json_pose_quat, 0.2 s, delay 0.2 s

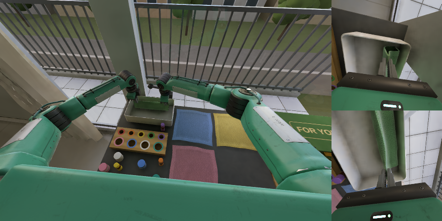R 672 56 100, 14 -1 -99, 99 -4 14, 4. L 680 258 97, 12 -2 -99, 99 -4 13, 6. Base. Head 5 52. Camera 131 8 721, 61 5 -79, 9 -100 0
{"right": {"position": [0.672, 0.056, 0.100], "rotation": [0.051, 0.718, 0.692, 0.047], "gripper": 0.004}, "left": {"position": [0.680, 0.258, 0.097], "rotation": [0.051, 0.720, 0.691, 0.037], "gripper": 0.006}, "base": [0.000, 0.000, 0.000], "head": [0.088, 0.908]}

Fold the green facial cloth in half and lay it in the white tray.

{"right": {"position": [0.653, 0.058, 0.082], "rotation": [0.052, 0.718, 0.692, 0.047], "gripper": 0.002}, "left": {"position": [0.661, 0.259, 0.079], "gripper": 0.007}}
